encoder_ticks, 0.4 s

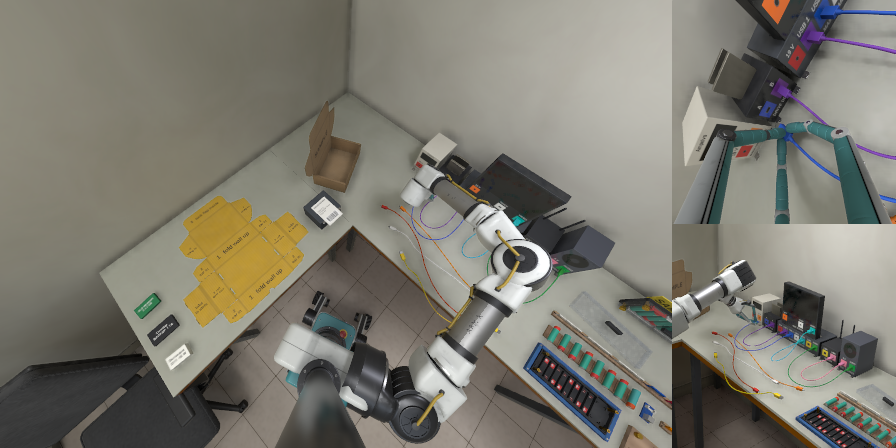R joints 120 19 -126 80 -115 60 93, 820 -137 57, 68 -26 -69, -65 23 -72, 6, tips 0 -4 196, 12 3 198, -12 2 198. Torso joints 228. Base. Camera 170 19 925, 34 16 -93, 42 -91 0
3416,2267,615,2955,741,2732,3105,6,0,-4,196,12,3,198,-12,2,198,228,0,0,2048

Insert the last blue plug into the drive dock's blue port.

3381,2267,618,2885,739,2696,3066,0,0,-3,196,-1,1,194,1,0,194,228,0,0,2048
